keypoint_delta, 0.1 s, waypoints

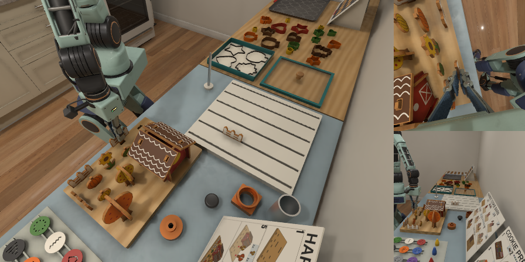R -264 541 398, -1 100 0, -83 -1 56, 6. Base. Camera 609, 0 79 61, 100 0 0

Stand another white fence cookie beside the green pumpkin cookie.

R502506500496500503504500497 B500500500
